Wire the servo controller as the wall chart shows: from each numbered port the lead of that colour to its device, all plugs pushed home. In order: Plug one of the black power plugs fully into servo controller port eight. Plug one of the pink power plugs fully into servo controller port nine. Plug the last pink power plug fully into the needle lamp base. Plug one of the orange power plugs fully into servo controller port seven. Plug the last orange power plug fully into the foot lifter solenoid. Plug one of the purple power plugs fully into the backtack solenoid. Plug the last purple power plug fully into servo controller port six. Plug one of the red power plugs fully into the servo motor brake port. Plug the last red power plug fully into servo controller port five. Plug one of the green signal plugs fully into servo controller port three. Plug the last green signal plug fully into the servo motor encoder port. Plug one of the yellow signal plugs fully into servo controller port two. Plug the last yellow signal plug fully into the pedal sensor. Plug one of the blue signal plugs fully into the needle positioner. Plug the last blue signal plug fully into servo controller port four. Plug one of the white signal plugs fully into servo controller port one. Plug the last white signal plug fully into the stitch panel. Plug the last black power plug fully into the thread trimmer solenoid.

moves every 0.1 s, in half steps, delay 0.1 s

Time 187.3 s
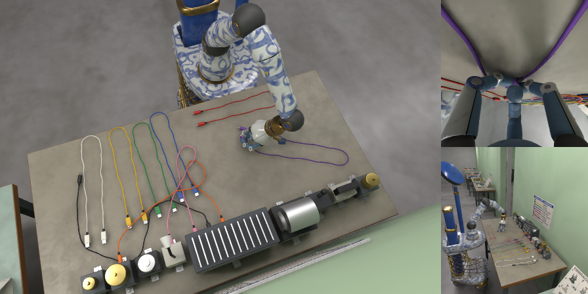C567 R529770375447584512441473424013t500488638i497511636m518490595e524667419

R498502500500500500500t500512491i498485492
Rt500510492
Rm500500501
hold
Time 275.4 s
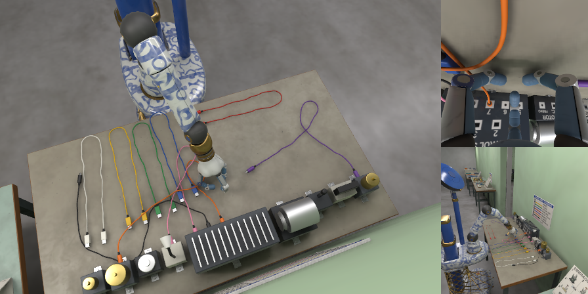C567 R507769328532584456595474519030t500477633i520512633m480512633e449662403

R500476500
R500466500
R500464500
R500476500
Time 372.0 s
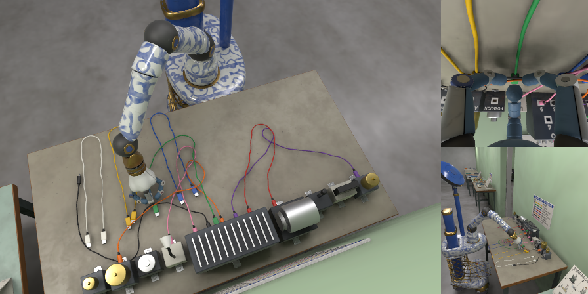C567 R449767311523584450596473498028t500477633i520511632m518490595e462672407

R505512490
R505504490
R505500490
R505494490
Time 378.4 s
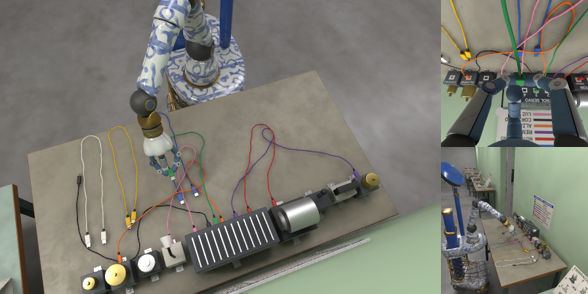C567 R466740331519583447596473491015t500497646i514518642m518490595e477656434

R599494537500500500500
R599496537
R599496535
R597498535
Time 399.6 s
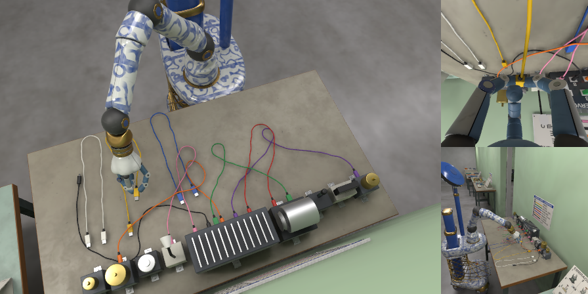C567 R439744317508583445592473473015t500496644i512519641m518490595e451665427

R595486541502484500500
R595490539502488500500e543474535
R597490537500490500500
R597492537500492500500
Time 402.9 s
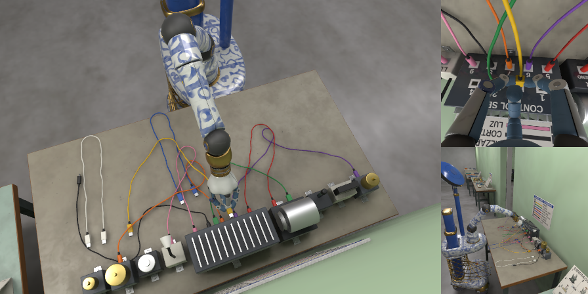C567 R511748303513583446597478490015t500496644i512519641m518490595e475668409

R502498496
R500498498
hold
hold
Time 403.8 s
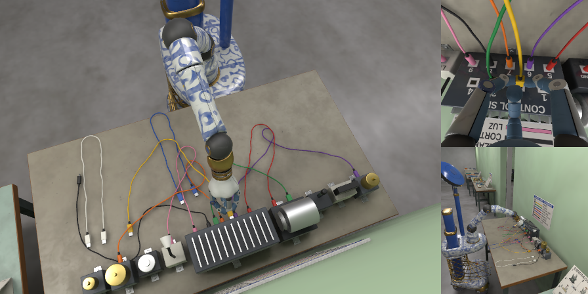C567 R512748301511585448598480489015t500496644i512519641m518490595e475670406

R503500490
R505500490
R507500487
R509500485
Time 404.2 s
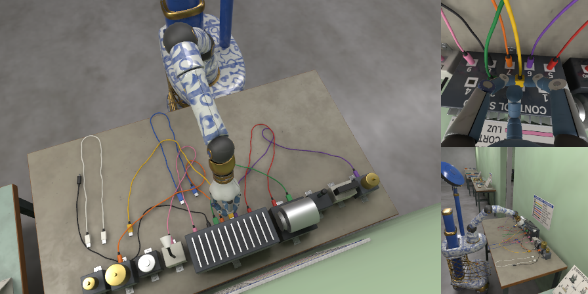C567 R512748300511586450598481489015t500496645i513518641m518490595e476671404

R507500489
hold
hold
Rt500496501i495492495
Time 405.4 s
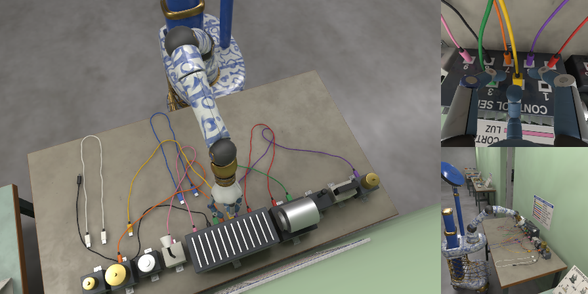C567 R514748298511586450598481489036t500477643i529518646m518490595e477673403

Ri498498500
Rt500501501
Rt500500501
R500500502500500498500i500499500
R497500508500498494500t500499501
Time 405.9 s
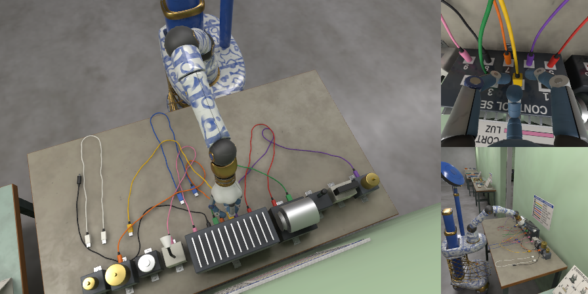C567 R514748298511586450598481489028t500484641i525515646m518490595e477673403

R493498517499498490500
R492500521497500488500
R495500518497500488500
R497500510
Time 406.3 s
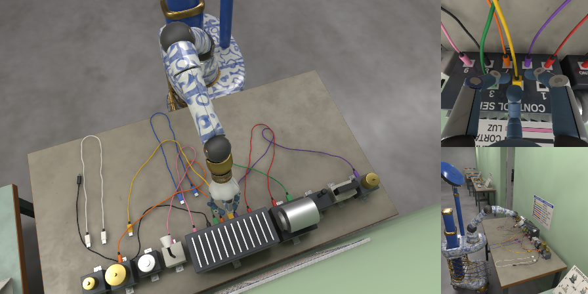C567 R513748301516584449596475490028t500483642i525514646m518490595e473671406

hold
hold
hold
Rt500511500i492495501
Rt500513500i483491498
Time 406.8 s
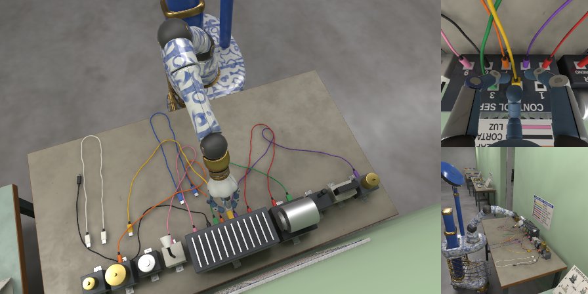C567 R513748302519583448596472490028t500483642i525514646m518490595e472670407

Ri482490496
Rt500506499i481489493
Rt500509493i481489491
Rt500508493i481488489
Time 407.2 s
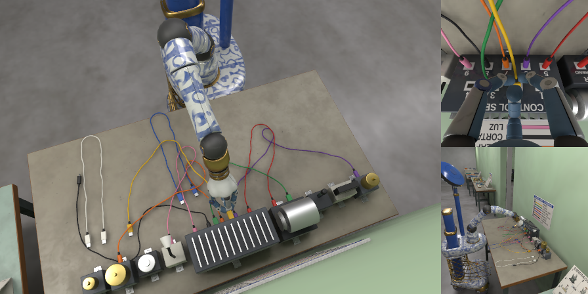C567 R512748302519584448596472490012t500493644i512507646m518490595e472670407

hold
Rt500508493i482489489
Rt500510492
Rt500513490
hold
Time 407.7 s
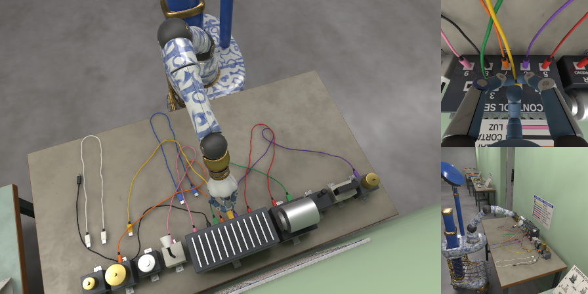C567 R513748303519584449596472490010t500493641i510506646m518490595e472670407

hold
R506496496
R510494493
R511494489
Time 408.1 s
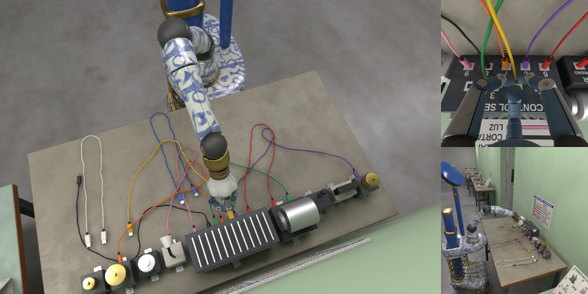C567 R512748303519584449596472490010t500494640i510507646m518490595e472670407

R511496485t500505500
R511498483t500510497
R513500483t500516492
R513500483t500523485
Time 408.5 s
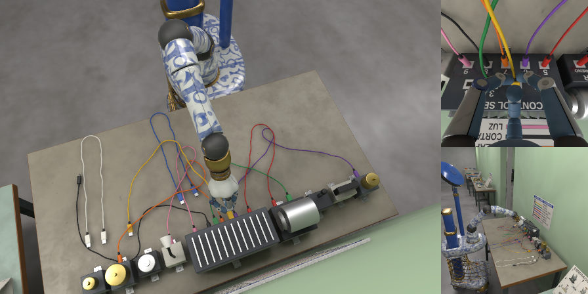C567 R513747302518584449596473490012t500490644i512504647m518490595e473670406

Rt500524484
Rt500524484
R511498487
hold
hold
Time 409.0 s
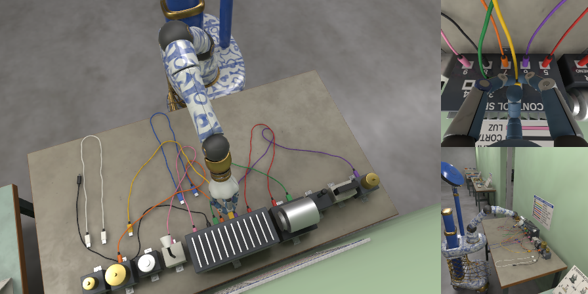C567 R513748301518584449596473489011t500494643i511508647m518490595e473671405

Rt500482500i513507500
Rt500481501i512505498
Rt500481500i512507498
Rt500482498i514509499
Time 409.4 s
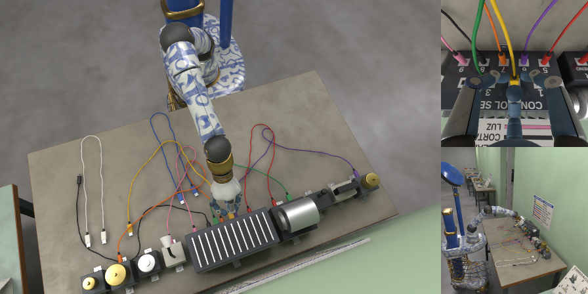C567 R515748300519584449596473490027t500478643i520511645m518490595e473671405

Rt500499498i510506501
Rt500507499i505503502
Rt500510500
Rt500506500
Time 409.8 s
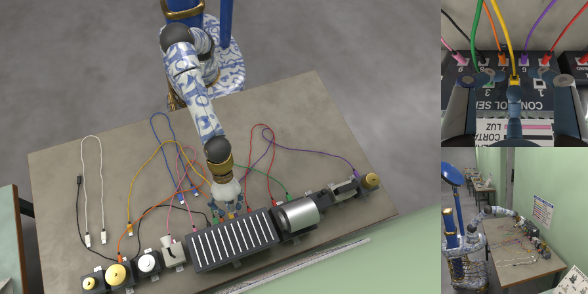C567 R515747300519584448596472490037t500476642i530518646m518490595e473671404

hold
hold
R498494504
R497486508
R494476521
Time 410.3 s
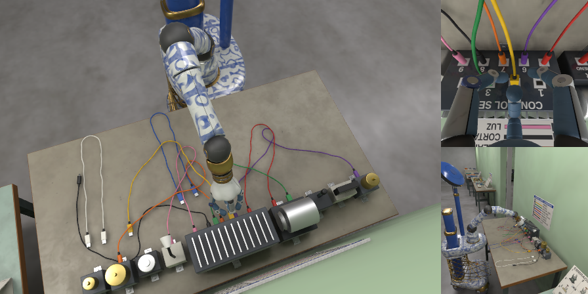C567 R515747300519584448596472490034t500480642i530517647m518490595e473671405

R488468533
R482466548
R478468558e484468557
R478474560
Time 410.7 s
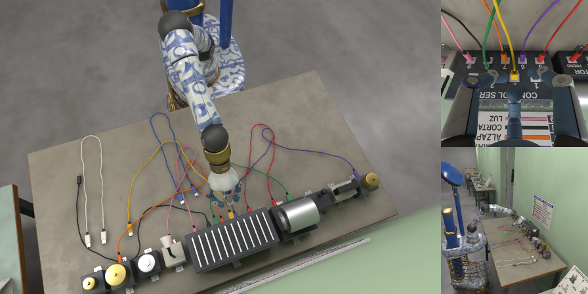C567 R512741307519583448596472490034t500480642i530517647m518490595e472666413

R480482554
R487492537
R492498521
R497500508
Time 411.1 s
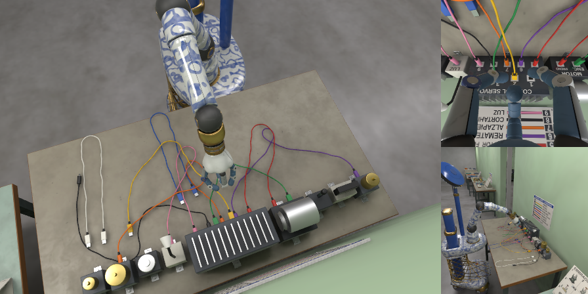C567 R508737318519583448596472490034t500480642i530517647m518490595e471660424

hold
hold
hold
R481498511t500500492i488493486m478513530
R455498521t500497491i490494486m467519535
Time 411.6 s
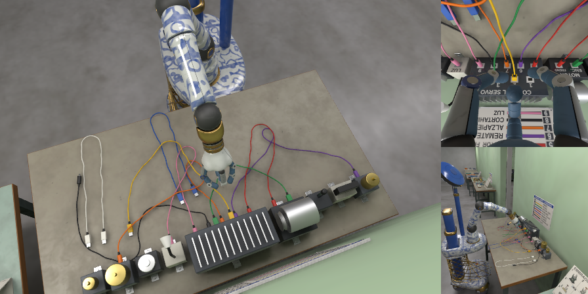C567 R508737319519583448596472490034t500480642i530517647m518490595e471660425

R427504516500498500500
R406512501m478513513
R395520488502498500500
R394520482
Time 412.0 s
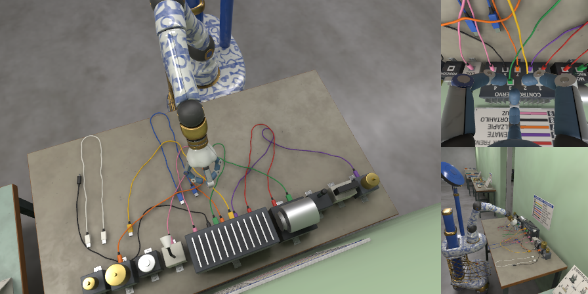C567 R494738321519583448596472491025t500477633i519511633m486508630e465659429

R398522476500498500500
R400526471
R399528469500498502500
R401528467
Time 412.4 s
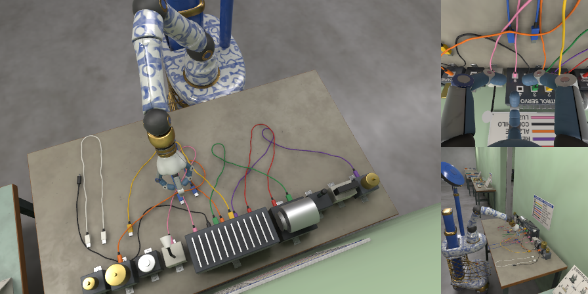C567 R472743316521583449596472493030t500477633i519511633m481511632e452666426

R401530467
R403532465498498500500
R407534461
R409538461
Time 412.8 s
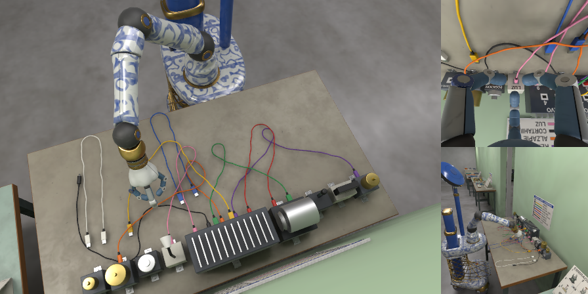C567 R453748310521584449596472494030t500477633i520511633m481511632e440676420

R411544459500500502500
R419546458
R445542464498500502500
R474534476
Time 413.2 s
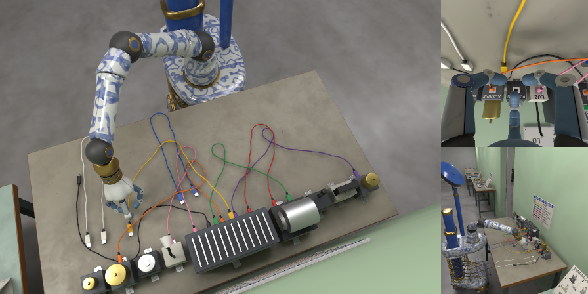C567 R432759300522584450596472495030t500477633i520511633m481511632e432691411

R491518487
hold
R500500500500500500500
hold
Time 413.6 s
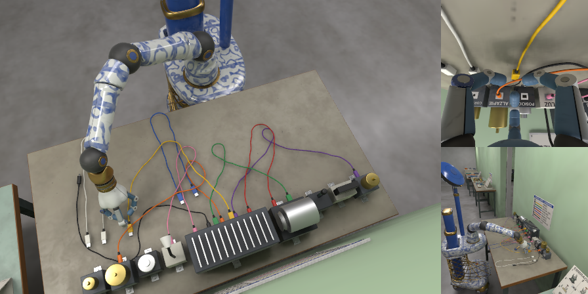C567 R428763297521584449596473495030t500477633i520511633m481511632e431696407

hold
Rm510494503
Rm511493503
Rm518489485
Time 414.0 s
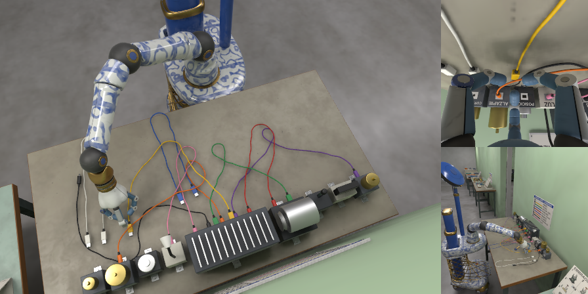C567 R428763297521584449596473496027t500477633i520511633m485509635e431696407

Rm519489483
Rm517490482
Rm513492480
Rm512493479
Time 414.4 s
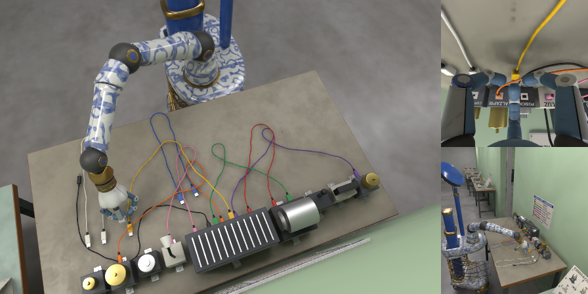C567 R428763297521584449596473496018t500477633i520511633m504498619e431696407

Rm510495482
hold
hold
hold
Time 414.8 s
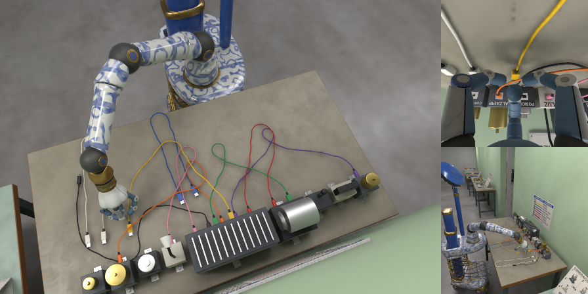C567 R429763297521584449596473496028t500477633i520511633m517490597e431696407

R504510502500510500500
R508522503500518500500
R508526499
R503524492500504500500
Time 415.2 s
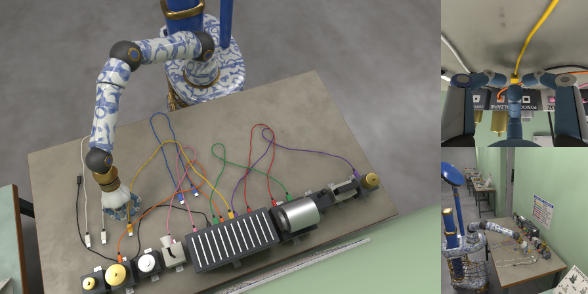C567 R430766297517584448595473488028t500477633i520511633m518490596e432694408

R505518484
R508508477
R508504473
R506502473
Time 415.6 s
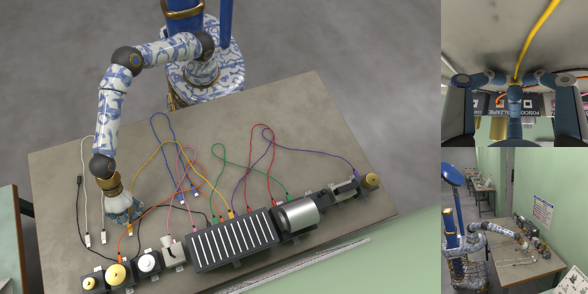C567 R431770293517584448595473487028t500477633i520511633m518490596e433697405

R506500477
R505498484
R501498492
hold
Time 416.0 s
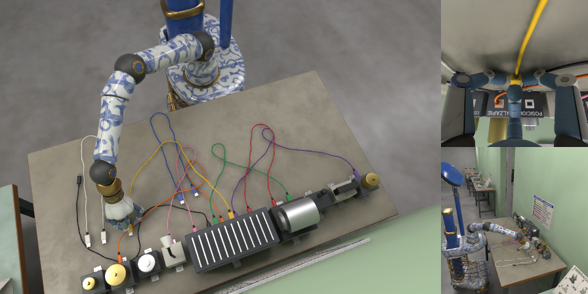C567 R432770289517584448595473488028t500477633i520511633m518490596e435700401

hold
Rt500512506i489494503
Rt500514508i488493501
Rt500517505i486492498
Rt500519500i485490494
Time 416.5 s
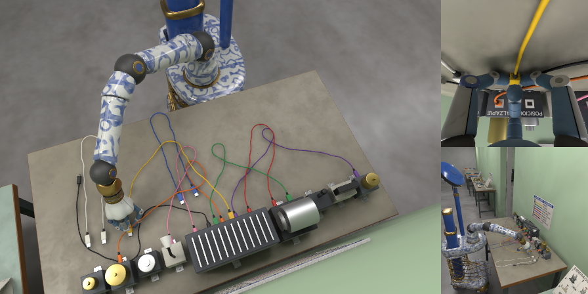C567 R432770289517584448595473487019t500485639i514509636m518490596e435700400

Rt500523495i485486491
Rt500527488
Rt500530479
Rt500523484
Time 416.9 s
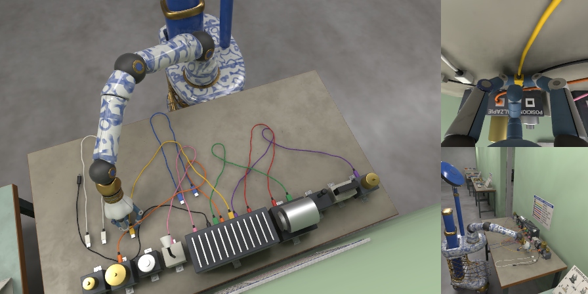C567 R431769289517583448595473487015t500495645i513517641m518490596e435700401

Rt500514490
hold
hold
R499500508
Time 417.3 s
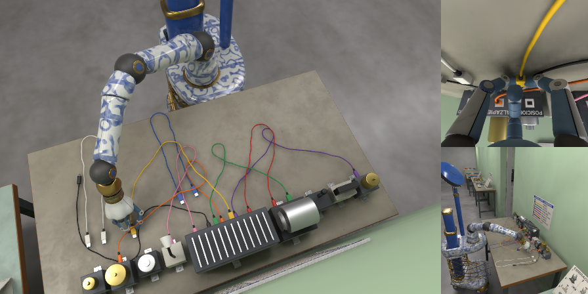C567 R432769289517584448595473487015t500497644i513519641m518490596e435700400

R495498518
R489498535
R484496549e473474546
R479488562
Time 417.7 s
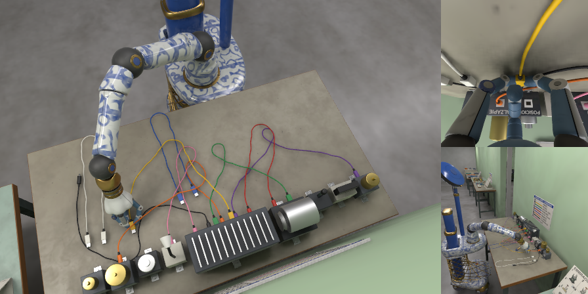C567 R430769294517583448595473487015t500497644i514518641m518490596e433697404

R479480564
R487454545
R500430524
R516416527
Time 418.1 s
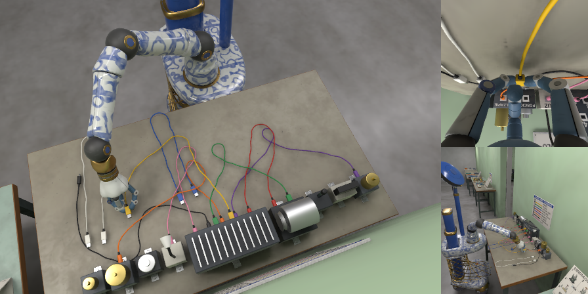C567 R427762305517583447595473487015t500497644i514518641m518490596e429689415

R529416540500498500500
R546432555500496500500
R563454561
R579470560502496498500
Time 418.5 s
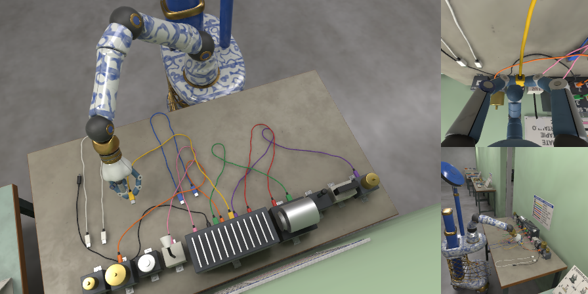C567 R434746314517583447596473489015t500497644i514518641m518490596e434677425

R587480558
R592486551
R596486547
R597490543502498500500
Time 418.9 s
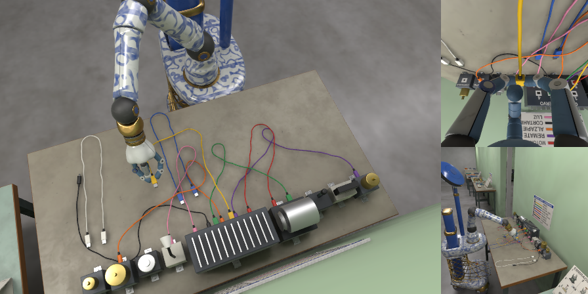C567 R453742326518583447596473490015t500497644i514518641m518490596e444666436

R599492541
R599492539
R599494539
R599494535
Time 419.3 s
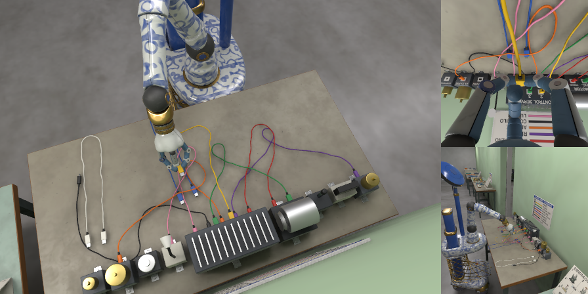C567 R474740335518583448596473490015t500497644i514518641m518490596e459657442

R601496535
R601498535502498498500e562488523
R599500535e546492523
R599500533
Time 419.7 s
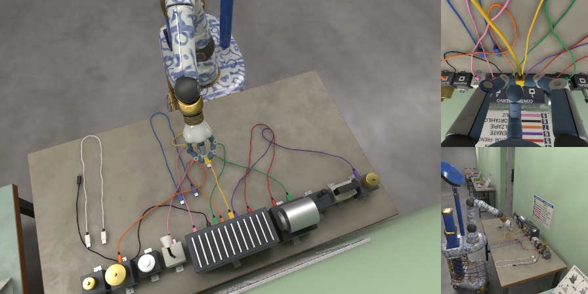C567 R492739342518584448596473490015t500497644i514518641m518490596e475653448

R601500533
R601500533
R601500533
R603500532
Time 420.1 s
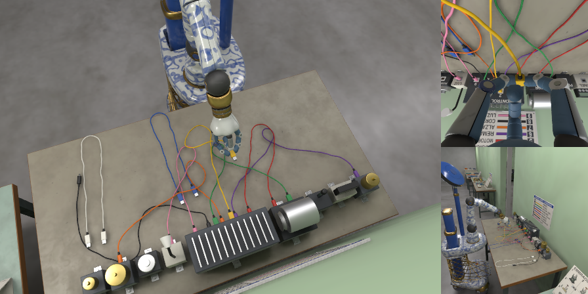C567 R516740349518584448596473490015t500496644i514518641m518490596e480652451

R603502530
R602504526
R602504524
R602504520500500498500
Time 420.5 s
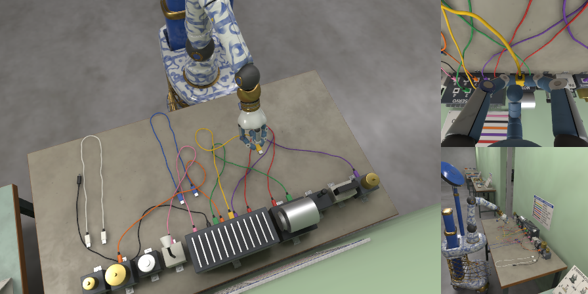C567 R538740356518584449596473490015t500496644i514518641m518490596e487652450

R602504516e581510506
R605504508
R604504498
R597510477500502498500
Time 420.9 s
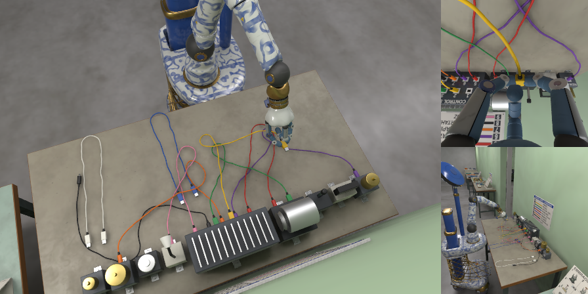C567 R561741358518584449596473490015t500496644i514518641m518490596e504654451

R587512455e607542484
R565512429500502498500e602550470
R538512415e579550456
R513508431
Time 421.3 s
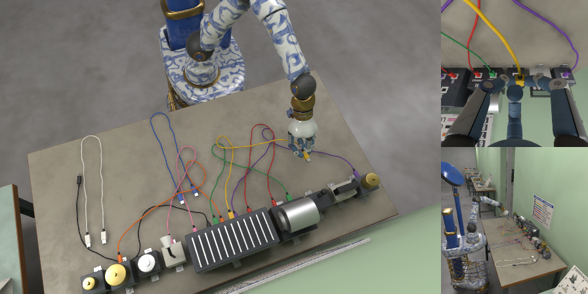C567 R577744348517584449595473488015t500496644i514518641m518490596e527663448

R501502456500500498500
R495498480
hold
R498500498498500500500
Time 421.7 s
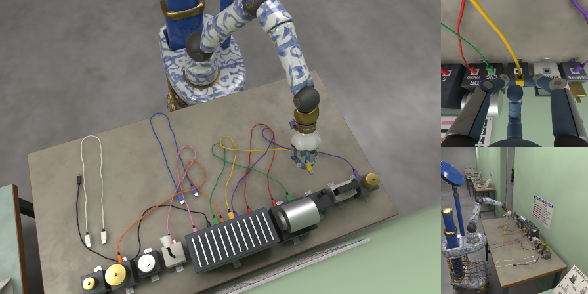C567 R578745340518584449595472487015t500496644i514518641m518490596e533668441

hold
R500500500
hold
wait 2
R503518492500502500500
